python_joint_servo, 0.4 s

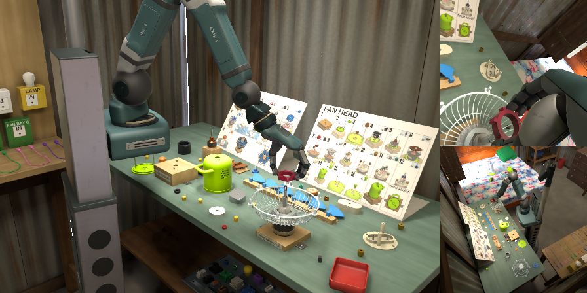R joints 50 21 132 -11 0, 373 -346 192, 1 -1 -100, 64 -77 1, 44, tips 15 15 124, 21 71 125, 4 77 125. Torso joints 713. Base. Camera -232 -1138 615, 43 84 -33, 89 -45 0
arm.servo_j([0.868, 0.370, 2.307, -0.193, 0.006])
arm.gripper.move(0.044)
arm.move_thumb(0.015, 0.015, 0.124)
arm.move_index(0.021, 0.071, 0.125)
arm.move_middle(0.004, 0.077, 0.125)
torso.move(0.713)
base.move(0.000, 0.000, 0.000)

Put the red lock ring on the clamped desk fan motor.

arm.servo_j([0.893, 0.400, 2.299, -0.214, -0.002])
arm.gripper.move(0.029)
arm.move_thumb(0.016, 0.028, 0.123)
arm.move_index(0.021, 0.063, 0.123)
arm.move_middle(0.004, 0.072, 0.124)
